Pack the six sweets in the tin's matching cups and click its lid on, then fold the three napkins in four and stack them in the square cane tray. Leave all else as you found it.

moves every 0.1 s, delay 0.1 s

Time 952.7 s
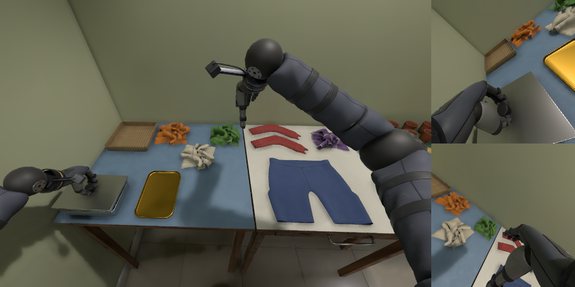C543 R520577368500600500502500600096t515488623i521606624m504606625r487607622l472604602e586561310 L385638340500600500508500400017t515471624i524439625m506440625r490457556l478458551e369591237 E500543

L500499500
hold
L500500500
hold
L500502500
L500503500t503480494m499510495
L500504500
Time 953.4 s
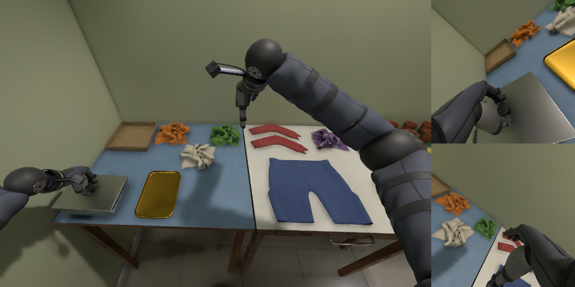C543 R520577368500600500501500600096t515488623i521606624m504606625r487607622l472604602e586561310 L385638340500600500508500400017t515471624i524439625m506440625r490457556l478458551e370591237 E500543

L500505500
L500506500
L500505500500499500500
L500505500
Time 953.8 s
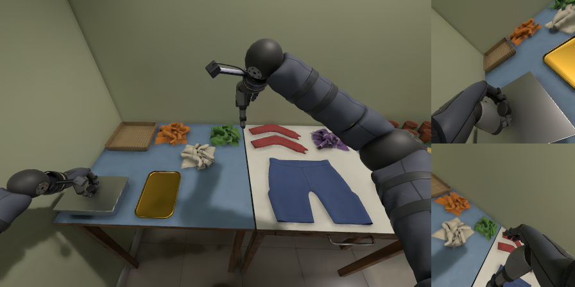C543 R520577368500600500501500600096t515488623i521606624m504606625r487607622l472604602e586561310 L385641340500600500508500400017t515471624i523439625m506440625r490457556l478458551e370592237 E500543

L500505500
L500506499
L500507499
L500508499
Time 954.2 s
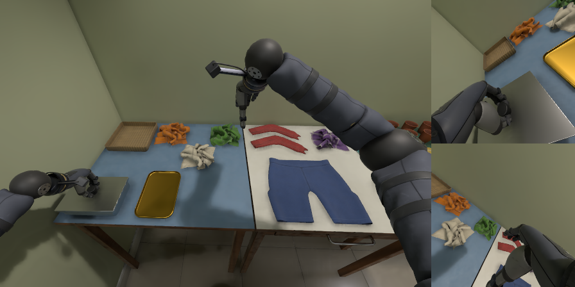C543 R520576368500600500501500600096t515488623i521606624m504606625r487607622l472604602e585561311 L385642340500600500509500400017t515471624i523439625m506440625r490457556l478458551e370593238 E500543

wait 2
L500505499
L500502499
L500500499
L500498499
L501498499500502500500
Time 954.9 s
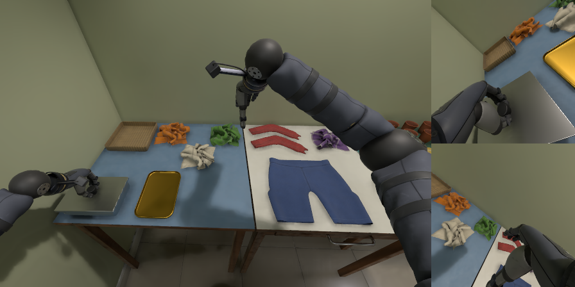C543 R520577368500600500502500600096t515488623i521606624m504606625r487607622l472604602e586561310 L385641340500600500509500400017t516471624i523439625m506440625r490457556l478458551e370592237 E500543

L501498499501503500500t501480494i498512496
L500500499
hold
L500501500
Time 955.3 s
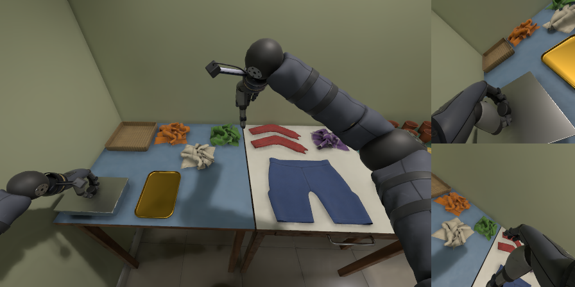C543 R520576368500600500502500600096t515488623i521606624m504606625r487607622l472604602e586561310 L385641339500600500506500400017t515471624i523439625m506440625r490457556l478458551e370592236 E500543

L500502500
L500503500
L500504500
L500504500
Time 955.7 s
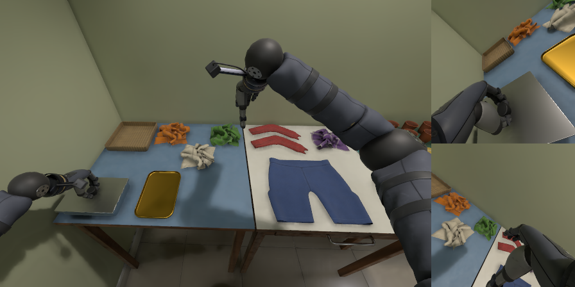C543 R520576368500600500501500600096t515488623i521606624m504606625r487607622l472604602e586561310 L385642339500600500507500400017t515471624i523439625m506440625r490457556l478458551e370593236 E500543

L501503499
hold
L500502500
L500502500
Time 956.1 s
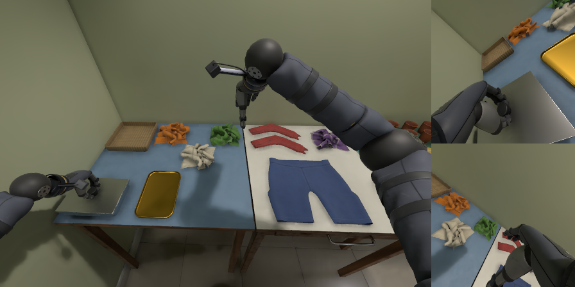C543 R520576368500600500501500600096t515488623i521606624m504606625r487607622l472604602e586561310 L385643339500600500506500400017t515471624i523439625m505440625r490457556l478458551e370593237 E500543

L500502500500500500500
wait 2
L500504499
L500505499
L500507500
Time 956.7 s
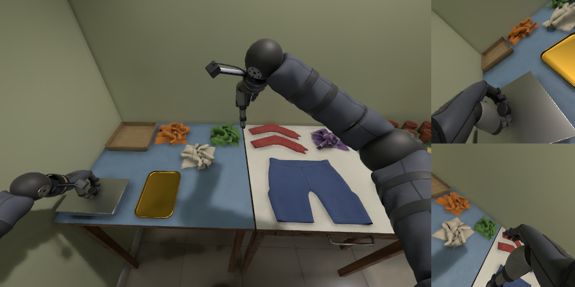C543 R520576368500600500502500600096t515488623i521606624m504606625r487607622l472604602e586561310 L385643340500600500506500400017t515471624i523439625m505440625r490457556l478458551e370593237 E500543

L500509500
L499511499
L499513499
L500515499t502479493i499510497m500510496
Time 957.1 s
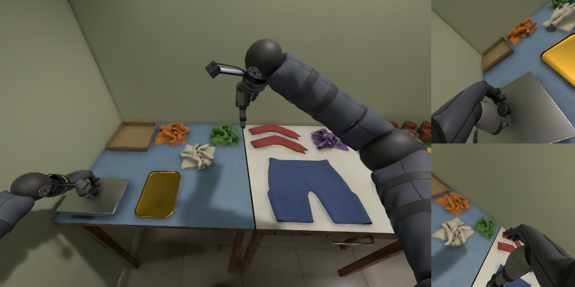C543 R520576369500600500502500600096t515488623i521606624m504606625r487607622l472604602e585561311 L385643340500600500506500400017t515471624i523439625m505440625r490457556l478458551e370593238 E500543

L500517499
L499518499
L500519499
hold
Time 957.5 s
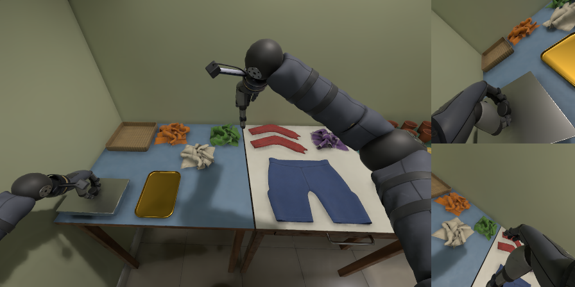C543 R520576369500600500502500600096t515488623i521606624m504606625r487607622l472604602e585561311 L385644341500600501506501400017t515472624i524439625m506440625r490457556l478458551e370594238 E500543

hold
L500520499
L500522499
L500523499
L500524499
hold
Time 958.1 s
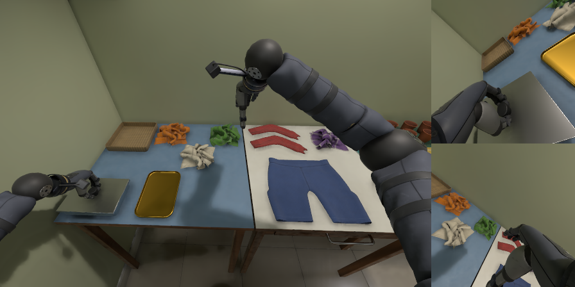C543 R520576369500600500502500600096t515488623i521606624m504606625r487607622l472604602e585561312 L384644341500600501506501400017t515472623i524440625m506441625r490457556l478458551e370594239 E500543

hold
L500520498
L500516498
L500511499
L500506499
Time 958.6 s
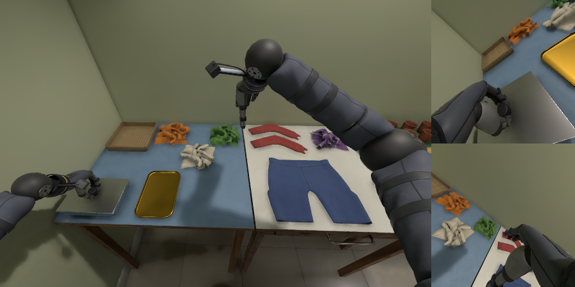C543 R520576368500600500502500600096t515488623i521606624m504606625r487607622l472604602e585561311 L385643340500600500506500400017t515472623i524440625m506441625r490457556l478458551e370593238 E500543

L500502499
L500499499
L501497499
L501495499
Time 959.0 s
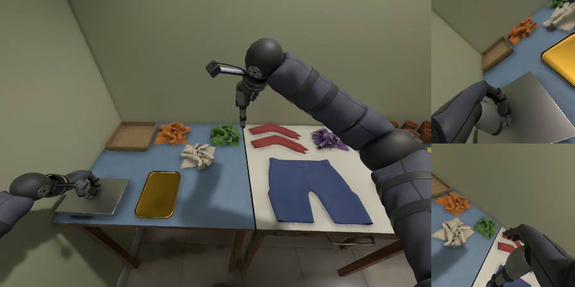C543 R520576368500600500502500600096t515488623i521606624m504606625r487607622l472604602e586561310 L385643339500600500507500400017t515471624i524439625m506440625r490457556l478458551e370593236 E500543

L500494500
L500493500
L500494500
L501495500
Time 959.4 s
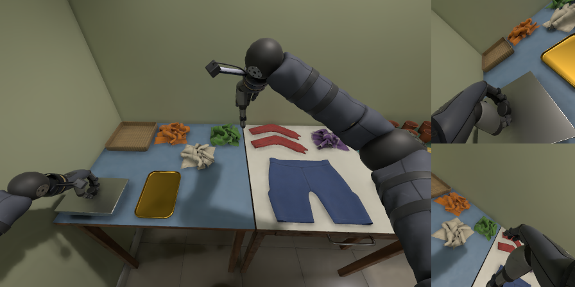C543 R520576368500600500501500600096t515488623i521606624m504606625r487607622l472604602e586561310 L385642339500600500506500400016t515471624i524439625m506440625r490457556l478458551e370592236 E500543

hold
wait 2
L500499500
L500501500
L501502500
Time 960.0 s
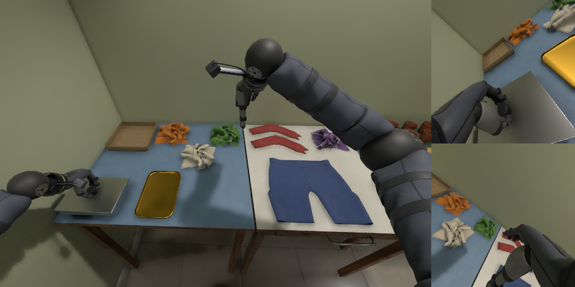C543 R520576368500600500501500600096t515488623i521606624m504606625r487607622l472604602e586561310 L385642339500600500506500400016t515471624i524439625m506440625r490457556l478458551e370592236 E500543

L501502499
L500502499
L500502499
L501500500
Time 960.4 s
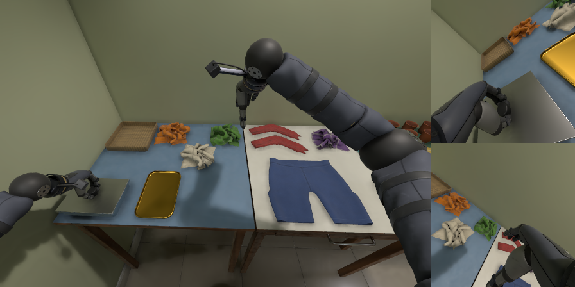C543 R520576368500600500502500600096t515488623i521606624m504606625r487607622l472604602e586561310 L385643339500600500506500400016t515471624i524439625m506440625r490457556l478458551e371593236 E500543

L501498500
hold
hold
hold
L500500499t501484495i498508497m500508496
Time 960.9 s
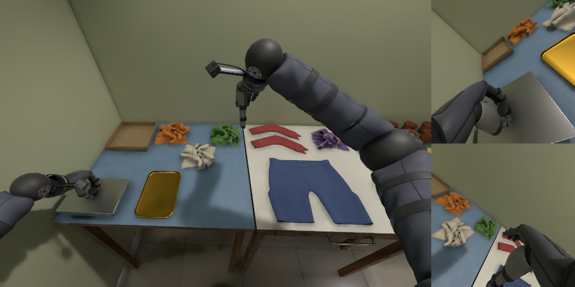C543 R520577368500600500502500600096t515488623i521606624m504606625r487607622l472604602e586561310 L385643339500600500506500400016t515471624i524439625m506440625r490457556l478458551e371593236 E500543

Lt500495499i499503499m500503499
Lt500501500i500499500m500499500
Lt500502500i500498500m500498500
Lt500503500i500497500m500497500
Lt500504500i500496500m500496500
Lt500511500i500487500m500486500r500502504l500502504
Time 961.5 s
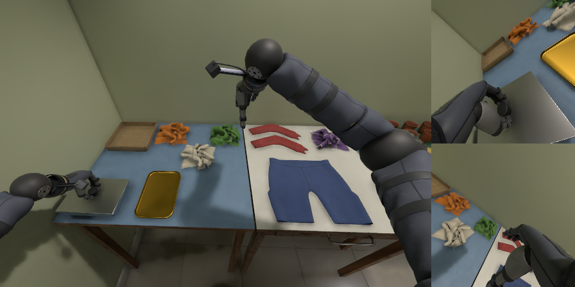C543 R520577368500600500502500600096t515488623i521606624m504606625r487607622l472604602e586561310 L385643339500600500506500400022t515474624i524437625m506438625r490457556l478458551e370593236 E500543

Li500486500m500484500r500501504l500501503
Lt500504500i500491500m500489500r500502507l501502506
Li500498500m500498500l501501503
Li500502500m501502500r500500504l500500502
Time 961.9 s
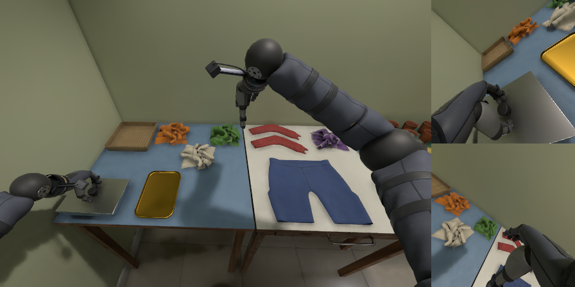C543 R520577368500600500502500600096t515488623i521606624m504606625r487607622l472604602e586561310 L385643339500600500506500400044t515483624i524424625m506423625r490459562l478460555e370593236 E500543

Lr500500502l500500502
Lm501502500r500500502
hold
Lr500500501l500500502
hold
Rr500499500
Ri501500500m501500500r500480501l501492504 Lm499500500
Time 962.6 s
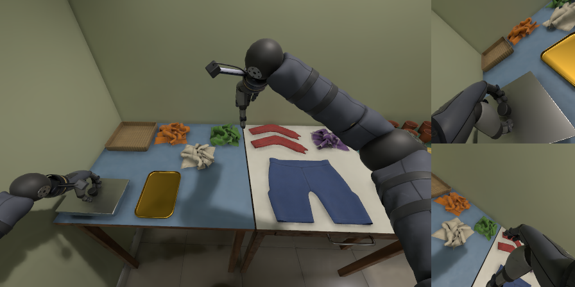C543 R520577368500600500502500600096t515488623i521606624m504606625r487607622l472604602e586561310 L385643339500600500506500400041t515481624i524426625m507426625r490459565l478461559e370593236 E500543

Ri502500500m502500500r501448487l503463506 Ll501500500
Rr502437457l507439486
Ri502500500r502457447l507445457 Lm500500501
Rr502485460l504472453
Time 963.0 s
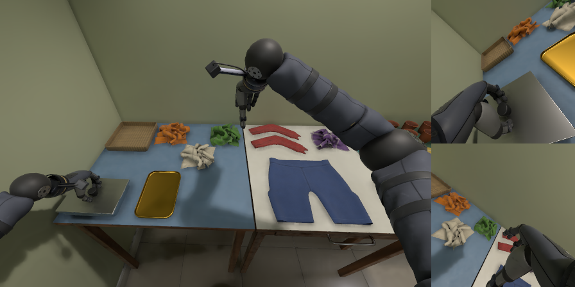C543 R520577368500600500502500600096t515488623i523605624m506606625r489545596l475553601e586561310 L385643339500600500506500400041t515481624i524426625m506426625r490459566l479461559e370593236 E500543

Rr501498486l501496471
Rr500500498l500501493
Rt500504501i500493501m500496500r500500497l500501497 L501500500t500502500i500498500m500497500
R499503498500499500500t500512501i500485501m500488500l500500498 L502497500m500496500
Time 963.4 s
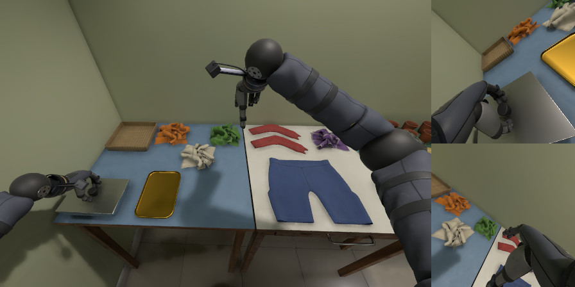C543 R520576368500600500502500600096t515488623i524605624m506606625r490540570l479539562e586561310 L385643339500600500506500400040t515481624i524426625m506426626r490459566l479461559e370593236 E500543

R498507496500497500500t500511501i500486501m500488500 L505492500m500496500
R497513494500495500500t500513500i500489500m500488500 L511484501
R496519491500493500500t500512500i500489500m500488500 L517479501500501500500m500500499
R495524489500492500500t500513500i500489500m500488500 L523485503500505500500
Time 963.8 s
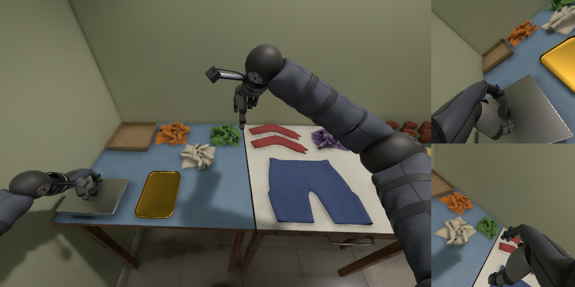C543 R519581366500600500496500600073t515502624i524588626m506592625r490540567l479539560e588565309 L389638339500600500506500400045t515483624i524424625m506422626r490459566l479461559e370592238 E500543

R493527487500490500500t500513500i500490500m501488500 L528494505500509500500m500501500
R493528486500490500500t500505500i500495500m501495500 L534498506500512500500
R493528486500490500500t500503500i500497500m500495500 L538498507500513500500
R493528487500490501500t500499500m500499500 L540499507500513500500
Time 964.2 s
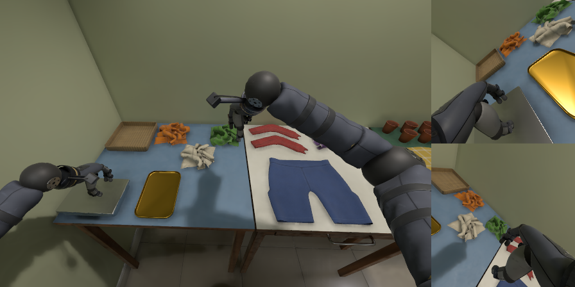C543 R516593360500600500481500598050t515514624i524578626m507580625r490540567l479539560e591573306 L403635342500600500492500400045t515483624i524424625m506423625r490459566l479461559e372594244 E500543

R493528487500490500500t500505499i500496499m500496499r500500498l500500499e509512492 L541499507500513500500
R493527487500490500500t500502500i500500499m500498500r500500499l501500500 L541498508500513499500
R493527486500489500500t500505500i500498500m500497500l500500499 L540499508500513499500
R493528487499490500500t500500501i500502500m500500501r500500501l500500501 L540499507500513500500
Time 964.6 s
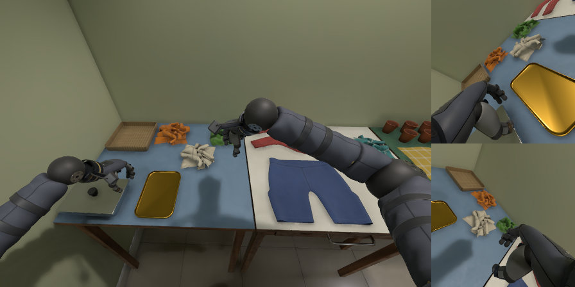C543 R512607354500600501464500593044t515517624i524576625m506576625r490540566l479539559e594579302 L423635345500600500469500405045t515483624i524424625m506423625r490459566l479461559e377600253 E500543

R493528486499490500500 L540499507500513500500
R493528486500490501500t500498500m500501500 L540498507500513500500
R494528487500490501500 L540499507500513500500
R494527487500490500500 L540499507500513499500
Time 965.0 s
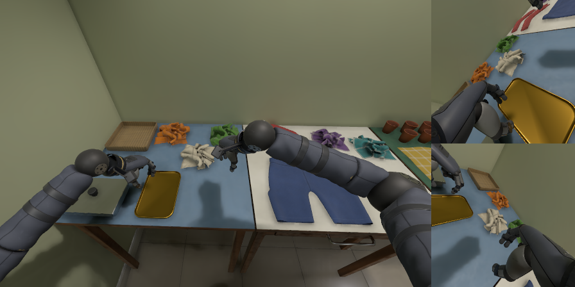C543 R509618349500600500451500587045t515517625i524577625m506577626r490540566l478539560e596585298 L439634348499600500453499412045t515483624i524424625m506423625r490459566l479461559e385605264 E500543

R493526487500490500500 L539499507501513499500
R493523488500491500500 L533499506501511500500
R495518491500493500500 L526499505500508500500
R497512495500496500500l500500499 L518499503500505499500
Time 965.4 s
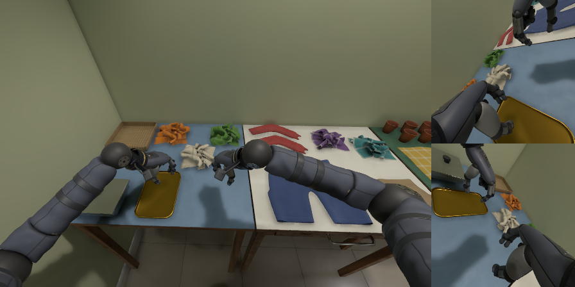C543 R506629343500600500439500580046t515516624i524577625m506577625r490540566l478539560e596590295 L454634351499600500438500422045t515483624i524424625m506423625r490459566l479461559e393607273 E500543

R499507497500498500500 L510499501500503499500
R499503498 L504500500500502500500
L501500500
hold
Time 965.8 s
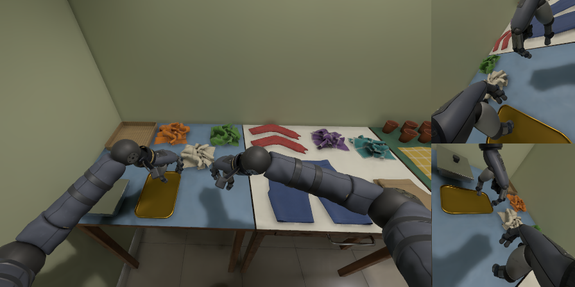C543 R506632342500600500437500578045t515517624i524577625m506577625r490540566l478539559e596591295 L458634351500600500434500425045t515483624i524424625m506423625r490459566l479461559e395608274 E500543

hold
B504500500
B517500500
B532500500
B543500500
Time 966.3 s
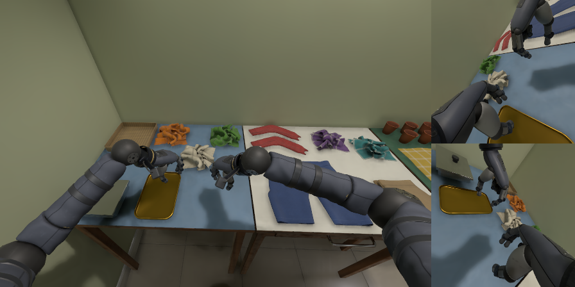C543 R506631343500600501437500578045t515517624i524577625m506577625r490540566l478539559e597591299 L458633352500600501434500425045t515483624i524424625m506423625r490459566l479461559e395608279 E500543

R500503505 B546500500
B542500500
B529500500
B512500500
